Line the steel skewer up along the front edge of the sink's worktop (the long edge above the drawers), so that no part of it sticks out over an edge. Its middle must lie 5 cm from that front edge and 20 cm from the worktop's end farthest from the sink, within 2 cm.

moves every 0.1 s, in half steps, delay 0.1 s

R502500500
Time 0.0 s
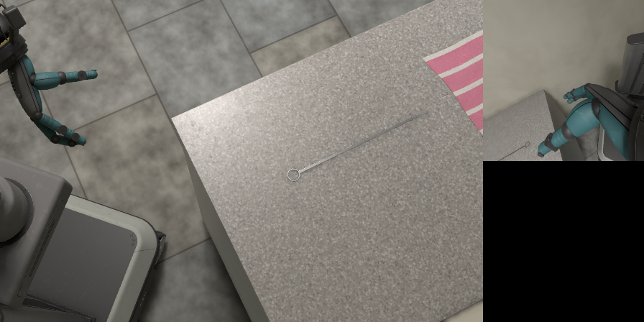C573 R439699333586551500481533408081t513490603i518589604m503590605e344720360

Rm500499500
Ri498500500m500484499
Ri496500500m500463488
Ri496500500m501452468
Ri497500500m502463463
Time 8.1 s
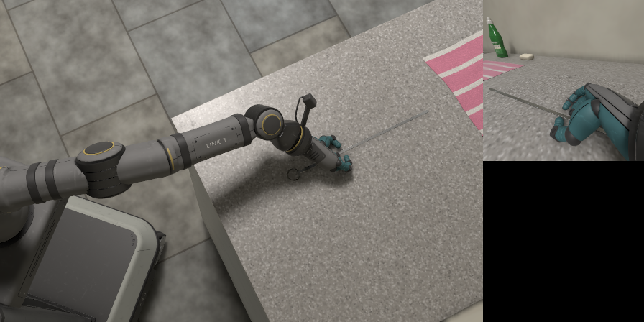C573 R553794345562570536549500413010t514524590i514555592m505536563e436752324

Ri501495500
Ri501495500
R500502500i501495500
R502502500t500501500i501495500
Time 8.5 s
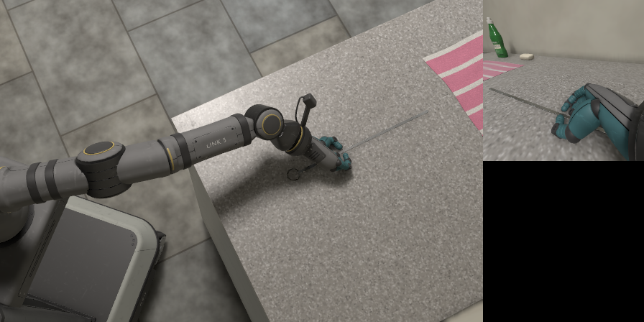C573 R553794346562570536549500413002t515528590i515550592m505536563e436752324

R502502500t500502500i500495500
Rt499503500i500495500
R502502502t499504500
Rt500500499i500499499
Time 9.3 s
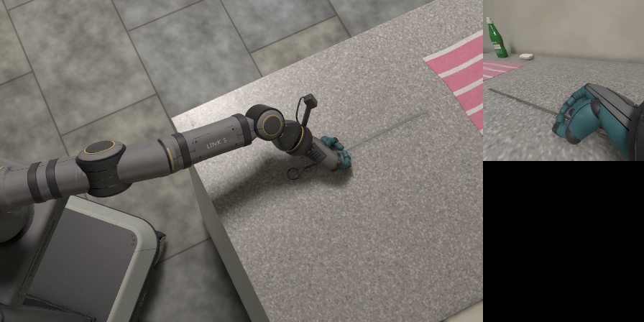C573 R554794346562569536549500413000t515530590i516544592m505537561e436753325

hold
R500496502
R500488502
R500480502
R498472500m500500499
R498468500
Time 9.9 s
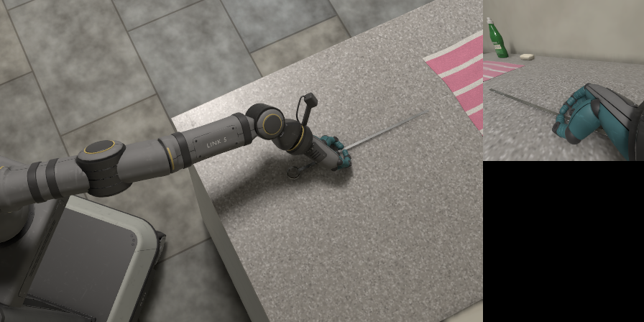C573 R554793346562570536549500413000t515529590i516544592m505536560e436753325

R500466500
R500474502
R500480502
hold
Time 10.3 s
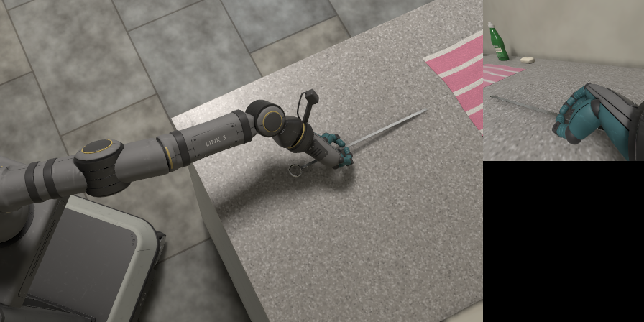C573 R554788346562570536549500413000t515529590i516544592m505537559e436750324

hold
hold
hold
R488496508
R475494514
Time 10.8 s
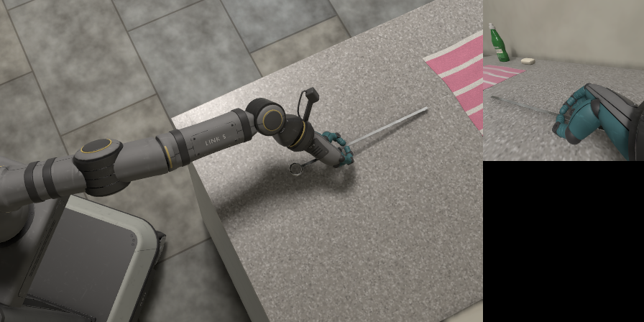C573 R553787346562570536549500413000t515529591i516544592m505537559e436749324

R457492522
R440490527500502500500
R422490536
R409490542500504500500e471416482
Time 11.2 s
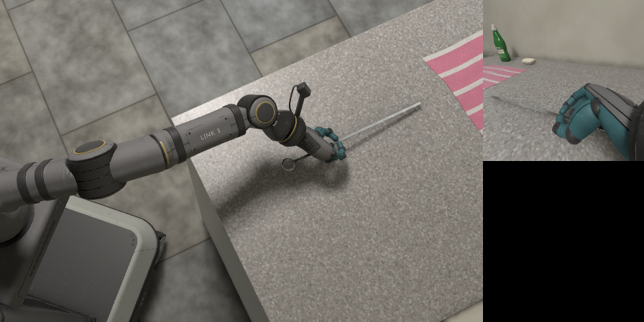C573 R548786349563569536549500413000t515529591i516544592m505537559e435741321

R395494549500504500500e469422490
R386496555500506500500e466428498
R379500558500506502500e464436507
R379504560500506502500e467446514
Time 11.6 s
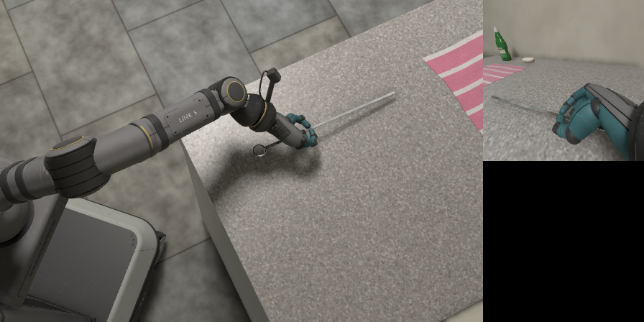C573 R533785356564569534547500412000t515529591i516544592m505537559e430727319

R388512556500506502500e473462513
R396522553498504502500e503502484
R412528546e531546455
R427530539500502500500e546576442
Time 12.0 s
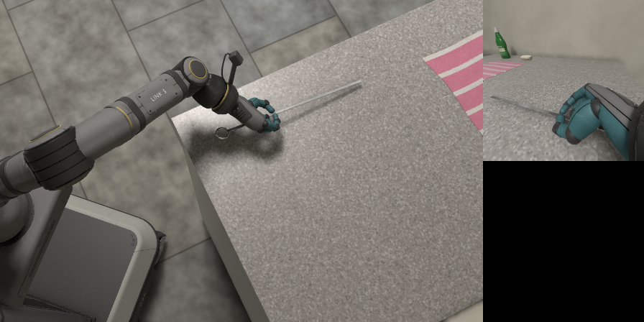C573 R515786365565569532544500410000t515529591i516544592m505537559e425721320

R450524527e542580451
R466524520502504498500e533572468
R480522510e522554482
R489520506e514538489
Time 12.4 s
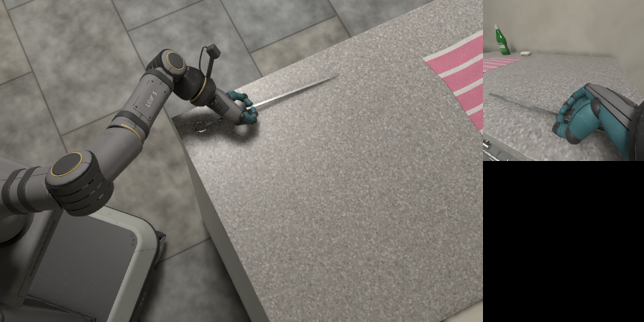C573 R505791370565570531543500410000t515529591i516544592m505537559e432732312

R495514503500500500500e510528492
R497510504e507522493
hold
Ri500499500
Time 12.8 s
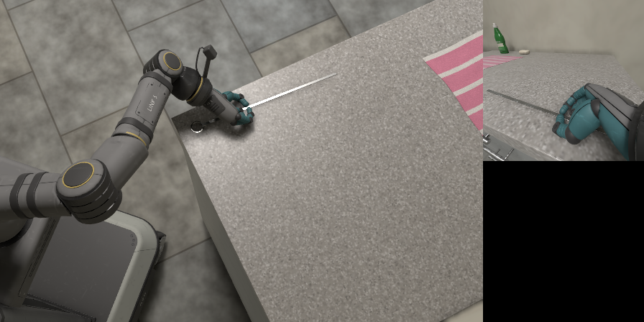C573 R503794370565569531543500410000t515529591i516544592m505537559e434737310

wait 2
R500502500
R498502500t500501500i500500499
R500500500t500499500i500501500
R500498500t500498500i500502500
R502492500t500497500i500503500
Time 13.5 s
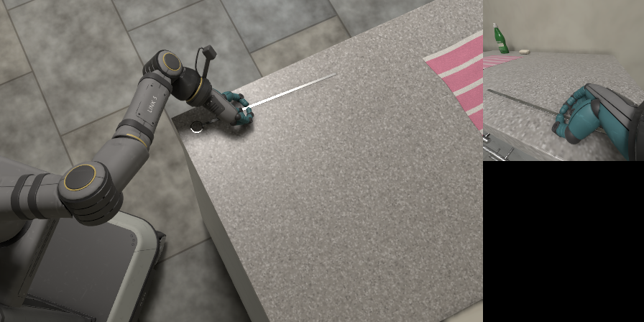C573 R503794370565569531543500410000t516529590i516544591m505537559e434738310

R500482502t500496500i500504500
R498466500t499492500i498510500m500500501
R492450498500500502500t499489501i498515500m500500502
R483426493t497486501i498516500m500500503
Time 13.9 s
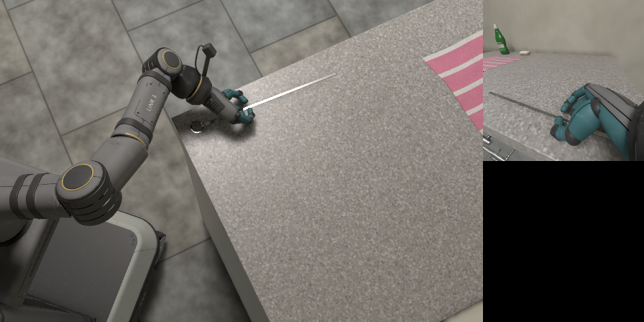C573 R503791370565570531543500410008t515523590i515551592m505536559e434737310

R472408488499500504500t499491500e478452475
R459400482i499506500e472448466
R449402478497500504500t500499499m500500501e468448463
R445416477
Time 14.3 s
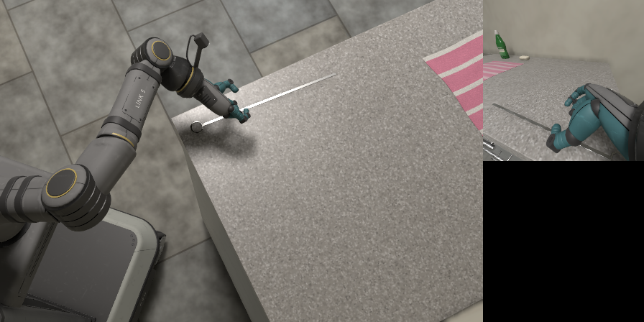C573 R498777368564571531543500410025t514513591i513565592m505536562e431730306

R447430480
R458452484
R472468488500500502500
R485484495
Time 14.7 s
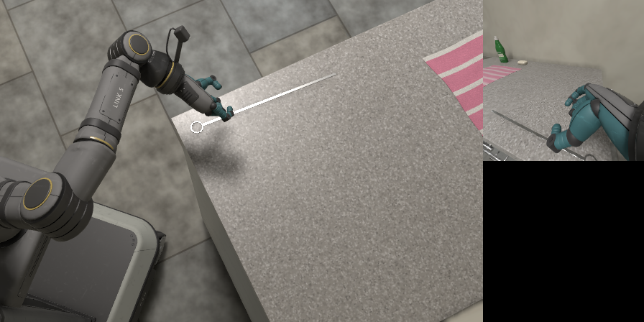C573 R490767365563571530543500410026t513513590i513565592m505536562e426723300

hold
hold
R500498502
hold
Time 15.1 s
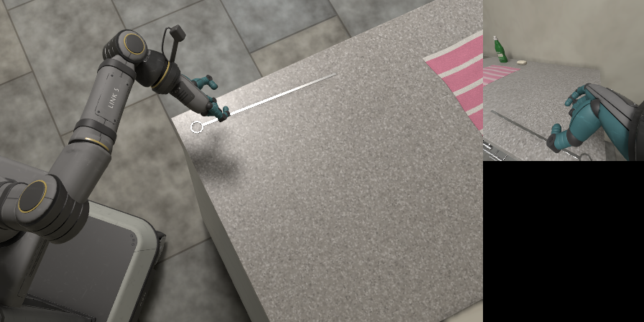C573 R489765364563572530543500410026t513513590i513565592m505536562e424721299

hold
hold
hold
hold
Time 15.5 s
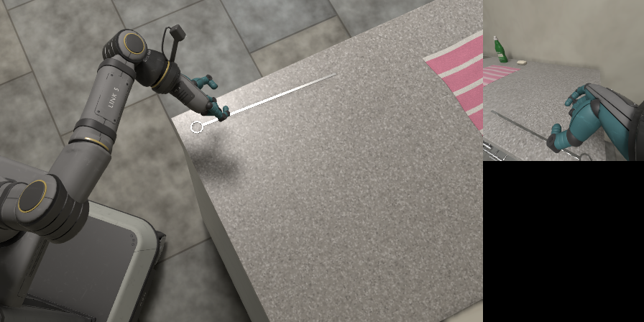C573 R489765364563572530543500410026t513513590i513565592m505536562e424721299

hold
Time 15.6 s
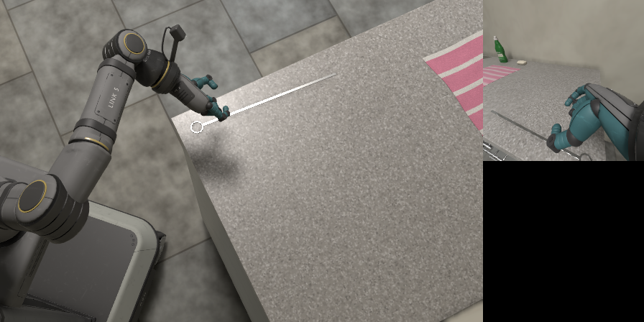C573 R489765364563572530543500410026t513513590i513565592m505536562e424721299

hold
hold
hold
hold
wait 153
done
